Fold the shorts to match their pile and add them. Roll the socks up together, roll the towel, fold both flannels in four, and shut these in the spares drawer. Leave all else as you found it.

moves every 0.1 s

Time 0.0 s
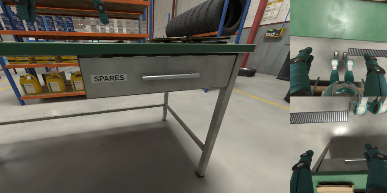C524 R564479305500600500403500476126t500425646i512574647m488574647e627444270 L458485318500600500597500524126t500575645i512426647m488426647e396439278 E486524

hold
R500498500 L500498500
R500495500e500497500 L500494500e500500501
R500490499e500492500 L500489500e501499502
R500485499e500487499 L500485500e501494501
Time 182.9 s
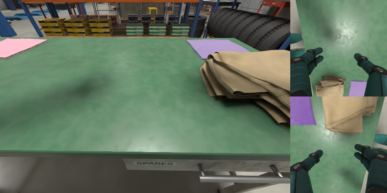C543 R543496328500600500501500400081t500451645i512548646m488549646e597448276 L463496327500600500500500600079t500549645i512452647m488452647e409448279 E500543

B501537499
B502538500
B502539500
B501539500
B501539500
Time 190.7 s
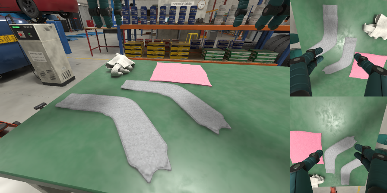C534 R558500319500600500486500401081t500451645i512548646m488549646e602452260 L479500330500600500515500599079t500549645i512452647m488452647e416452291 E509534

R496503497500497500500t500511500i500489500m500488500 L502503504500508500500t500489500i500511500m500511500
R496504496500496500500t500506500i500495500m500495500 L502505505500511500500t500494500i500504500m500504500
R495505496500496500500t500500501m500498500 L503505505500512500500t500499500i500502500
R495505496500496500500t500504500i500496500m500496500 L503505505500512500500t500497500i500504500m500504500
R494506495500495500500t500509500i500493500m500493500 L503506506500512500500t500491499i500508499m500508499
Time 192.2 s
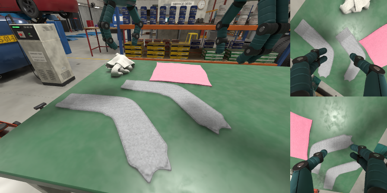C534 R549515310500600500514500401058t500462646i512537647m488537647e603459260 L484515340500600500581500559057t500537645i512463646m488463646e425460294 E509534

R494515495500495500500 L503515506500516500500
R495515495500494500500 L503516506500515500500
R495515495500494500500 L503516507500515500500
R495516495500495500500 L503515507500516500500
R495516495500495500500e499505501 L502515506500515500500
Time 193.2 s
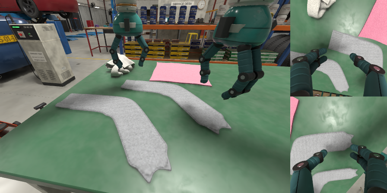C534 R543534305500600500531500405058t500462646i512537647m488537647e602468261 L486534347500600500600500505057t500537645i512463646m488463646e433470295 E509534

R496518496500497500500 L502518504500512500500
R496517496500497500500 L501518504500511500500
R497517497500497500500 L501517504500510500500
R498515497500497500500 L501515503500509500500
R499508498 L501508502500506500500
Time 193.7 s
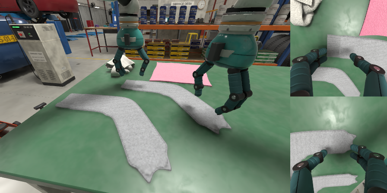C534 R542542303500600500536500407058t500462646i512537647m488537647e601473261 L487543349500600500599500486057t500537645i512463646m488463646e437475295 E509534

L501502501
R500500500
hold
R500501500 L500501500
R499503501 L500503500
R499505501 L501505500
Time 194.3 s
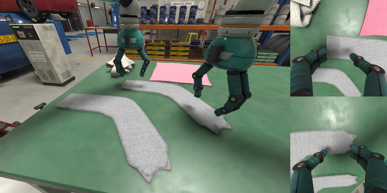C534 R541543303500600500536500407058t500462646i512537647m488537647e601474261 L487543349500600500599500485057t500537645i512463646m488463646e437476295 E509534

R500507502 L502507501
R500508502 L502508501
R499509502 L502509501
R499509502 L502510501
R500509502 L502510501
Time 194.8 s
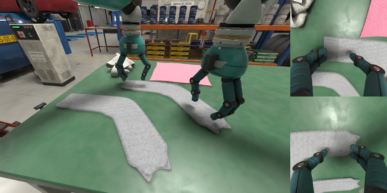C534 R541548304500600500536500407058t500462646i512537647m488537647e600476262 L488548350500600500599500485057t500537645i512463646m488463646e440478294 E509534

R500510502 L502509501
R499509502 L503508500
R499508502 L502508500
R499507502 L502508501
R500506501 L502507501
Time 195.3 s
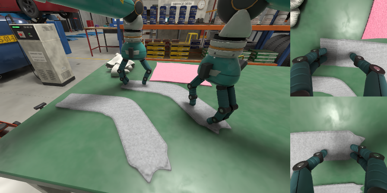C534 R541552306500600500536500407058t500462646i512537647m488537647e599479262 L490552350500600500599500485057t500537645i512463646m488463646e443481294 E509534

R500504500 L501504500
Lm500501500
hold
Li500501501
hold
Ri500499500m500499500 Lt500501501
Rt500504500i500496500m500496500 Lt500496501i500504501m500504501
Rt500505500i500495500m500495500 Li500505500m500505500
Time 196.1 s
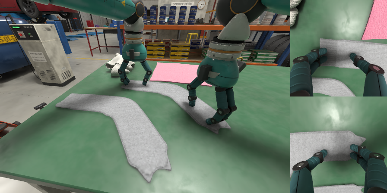C534 R541553306500600500536500407056t500463646i512536647m488536647e598479262 L490553350499600500599501485055t500536646i512464647m488464647e444481294 E509534

Ri500495500m500495500 Lt500495500
Rt500505500i500495500m500495500 Lt500494500i500505500m500505500
Rt500505500i500495500m500495500 Lt500494500i500505500m500505500
Rt500505500i500495500m500495500 Lt500494500i500505500
Rt500505500i500495500m500495500 Lt500494500i500505500m500505500
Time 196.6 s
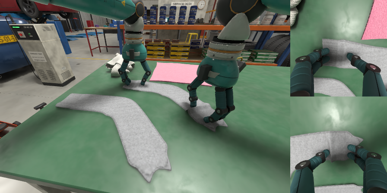C534 R541553306500600500536500407044t500469646i512530647m488529647e598479262 L490553350500600500599500485042t500529646i512470646m488470646e443481294 E509534

Rt500505500i500495500m500495500 Lt500494499i500505500m500505500
Rt500505500i500495500m500495500 Lt500494499i500505500
Rt500505500i500495500m500495500 Lt500494499i500505500m500505500
Rt500505500i500495500m500495500 Lt500495500i500504500m500505500
Rt500505500i500495500m500495500 Lt500496500i500504500
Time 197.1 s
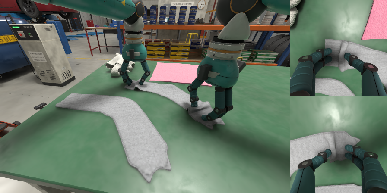C534 R541553306500600500536500407032t500474646i512523646m488523647e598479262 L490553350500600500599500485029t500522645i512475646m488476646e443481294 E509534

Rt500506500i500495500m500495500 Lt500496500i500504500m500504500
Rt500506500i500495500m500495500 Lt500495500i500504500m500504500
Rt500506500i500495500m500495500 Lt500495500i500504501m500504501
Rt500506499i500495500m500495500 Lt500495500i500504501m500504501
Rt500507499i500495500m500495500 Lt500494499i500504500m500504500
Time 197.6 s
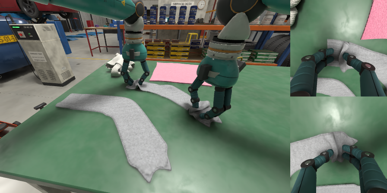C534 R540553306500600500537500407020t500479646i512516646m488516647e598479262 L490553350500600500599500485020t500518646i512481647m488481647e443481294 E509534

Rt500507499i500495500m500495500 Lt500494500i500505500m500505500
Ri500495500m500495500 Lt500494500i500505500m500505500
Rt500501500i500495500m500495500 Lt500494499i500505500m500505500
Ri500495500m500495500 Lt500498499i500505500m500505500
Ri500495500m500495500 Li500505500m500505500
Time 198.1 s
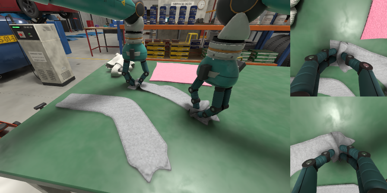C534 R540553306500600500537500407011t500481646i512509647m488509647e598479263 L490553350500600500599500485010t500515646i512487646m488488647e443481294 E509534

Ri500495500m500495500 Li500505500m500505500
R501502500i500495500m500495500 Li500505500m500505500
Ri500495500m500495500 Li500505500m500505500
Ri500495500m500494500 Li500504500m500505500
Rt500505499i500497499m500497499 Li500504500m500505500
